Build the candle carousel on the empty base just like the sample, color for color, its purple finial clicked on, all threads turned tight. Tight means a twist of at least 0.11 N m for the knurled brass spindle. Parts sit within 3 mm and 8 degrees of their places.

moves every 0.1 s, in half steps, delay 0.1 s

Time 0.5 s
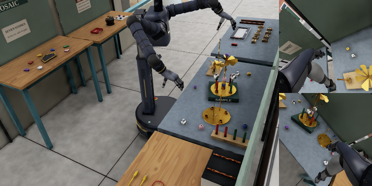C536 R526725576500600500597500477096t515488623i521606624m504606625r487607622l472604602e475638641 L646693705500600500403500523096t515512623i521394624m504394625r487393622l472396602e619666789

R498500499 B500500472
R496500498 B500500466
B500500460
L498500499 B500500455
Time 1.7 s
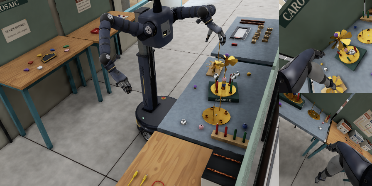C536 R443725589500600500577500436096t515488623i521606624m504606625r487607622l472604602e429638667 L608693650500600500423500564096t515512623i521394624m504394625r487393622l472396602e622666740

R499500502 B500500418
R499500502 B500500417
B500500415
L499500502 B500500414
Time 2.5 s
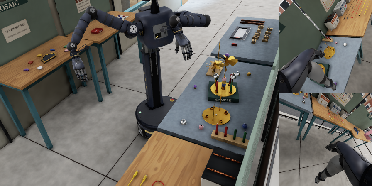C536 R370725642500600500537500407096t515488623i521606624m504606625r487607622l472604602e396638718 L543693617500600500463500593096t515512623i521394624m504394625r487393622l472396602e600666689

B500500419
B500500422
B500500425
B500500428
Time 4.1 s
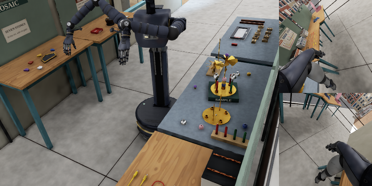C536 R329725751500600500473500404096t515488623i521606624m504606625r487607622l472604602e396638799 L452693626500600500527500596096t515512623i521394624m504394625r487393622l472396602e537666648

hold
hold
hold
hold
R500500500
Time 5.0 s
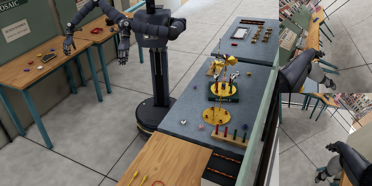C536 R328726746497600496474496404096t515488623i521606624m504606625r487607622l472604602e396639799 L452693625500600500527500596096t515512623i521394624m504394625r487393622l472396602e537666648

R490506394474494517500e474528490
R493502373471496519500e469536490
R499500362470500521500e468544489
R507498358471504519500e465550486
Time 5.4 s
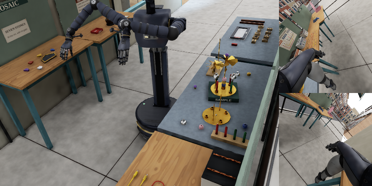C536 R326726721485596477479474406096t515488623i521606624m504606625r487607622l472604602e390645797 L452693625500600500527500596096t515512623i521394624m504394625r487393622l472396602e537666648

R518496358474508517500e465554481
R531498364481510511500e464558478
R549504373490510506500e464562474
R567508386498508499500e465566470
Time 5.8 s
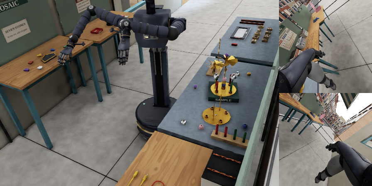C536 R330726691474590464477458412096t515488623i521606624m504606625r487607622l472604602e382656792 L452693625500600500527500596096t515512623i521394624m504394625r487393622l472396602e537666648

R587514400508502493500e468566465
R608516416518494491500e471566462
R624516434523484489500e476560458
R633512452527476486500
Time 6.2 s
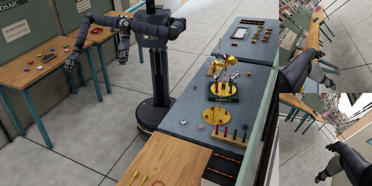C536 R350730671479593472476467409096t515488623i521606624m504606625r487607622l472604602e375670785 L452693625500600500527500596096t515512623i521394624m504394625r487393622l472396602e537666648

R638508470529468485500
R637504487528462487500
R626496500525460490500
R611492508521460492500
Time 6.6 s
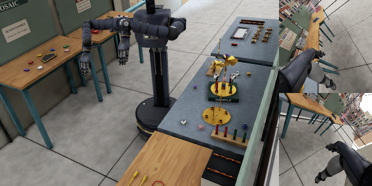C536 R380731666493599488497488401096t515488623i521606624m504606625r487607622l472604602e372680776 L452693625500600500527500596096t515512623i521394624m504394625r487393622l472396602e537666648

R591490514517464492500
R568490514511470494500
R545492512509480495500
R523496507505490498500
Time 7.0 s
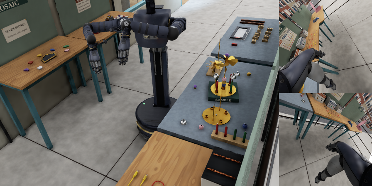C536 R398729669499600499522499402096t515488623i521606624m504606625r487607622l472604602e370686770 L452693625500600500527500596096t515512623i521394624m504394625r487393622l472396602e537666648

R508500502503496499500
hold
R500500500
hold
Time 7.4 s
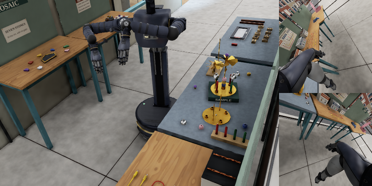C536 R400729669500600500525500403096t515488623i521606624m504606625r487607622l472604602e370687768 L452693625500600500527500596096t515512623i521394624m504394625r487393622l472396602e537666648

B501500500
B505500500
B512500500
B520500500
R498502495500500500500 B528500501
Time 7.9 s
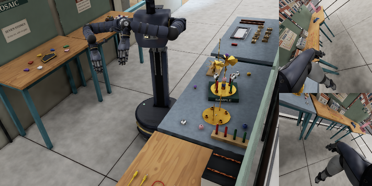C536 R399729668500600500524500403096t515488623i521606624m504606625r487607622l472604602e370687766 L451692624500600500527500596096t515512623i521394624m504394625r487393622l472396602e536666645

B535500501
B541500501
B547500502
B553500502
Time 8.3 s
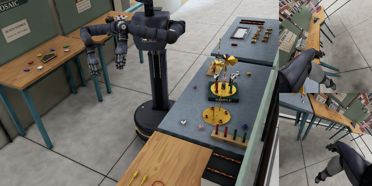C536 R396729653500600500525500403096t515488623i521606624m504606625r487607622l472604602e366687753 L447693609500600500527500596096t515512623i521394624m504394625r487393622l472396602e532666632

B559500502
B563500502
B566500502
B569500502
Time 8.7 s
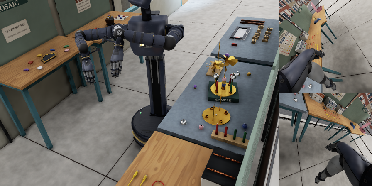C536 R389729629500600500525500403096t515488623i521606624m504606625r487607622l472604602e359687728 L441693585500600500526500596096t515512623i521394624m504394625r487393622l472396602e526666608

B571500502
B572500503
B572500503
B572500503
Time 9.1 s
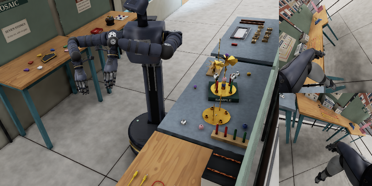C536 R383729603500600500526500403096t515488623i521606624m504606625r487607622l472604602e351687698 L435693559500600500526500597096t515512623i521394624m504394625r487393622l472396602e519666579

B570500502
B568500502
B565500502
B561500502
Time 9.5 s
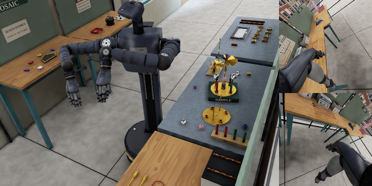C536 R375729569500600500526500404096t515488623i521606624m504606625r487607622l472604602e343687667 L427693525500600500525500597096t515512623i521394624m504394625r487393622l472396602e512666550

B556500502
B551500502
B545500502
B539500501
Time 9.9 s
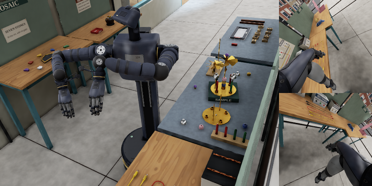C536 R369729544500600500527500404096t515488623i521606624m504606625r487607622l472604602e337687643 L422693501500600500525500597096t515512623i521394624m504394625r487393622l472396602e506666526

B532500501
B525500501
B517500500
B509500500
